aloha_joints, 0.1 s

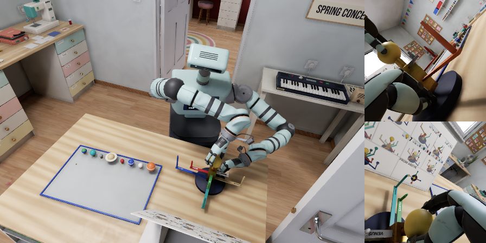R joints 143 23 -106 72 147 -122 168, 556 10 157, 0 0 -100, 52 -85 0, 42, tips 13 11 104, 20 66 105, 5 66 105. L joints 58 60 -41 113 99 -34 -11, 536 59 27, 22 -51 -83, -32 77 -56, 0, tips 13 -43 101, 20 -40 105, 4 -41 103. Torso joints 134. Base. Camera 1120 -212 888, -74 9 -67, 6 100 7
[1.020, 1.050, -0.723, 1.976, 1.736, -0.591, -0.188, 0.00, 0.013, -0.043, 0.101, 0.020, -0.040, 0.105, 0.004, -0.041, 0.103, 2.489, 0.410, -1.842, 1.265, 2.566, -2.136, 2.933, 0.53, 0.013, 0.011, 0.104, 0.020, 0.066, 0.105, 0.005, 0.066, 0.105, 0.134, 0.000, 0.000, 0.000]

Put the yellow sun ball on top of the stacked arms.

[1.014, 1.040, -0.732, 1.962, 1.737, -0.594, -0.200, 0.00, 0.015, -0.054, 0.097, 0.018, -0.033, 0.102, 0.004, -0.034, 0.101, 2.515, 0.370, -1.907, 1.214, 2.635, -2.139, 2.964, 0.34, 0.014, 0.032, 0.100, 0.019, 0.057, 0.104, 0.005, 0.056, 0.102, 0.134, 0.000, 0.000, 0.000]
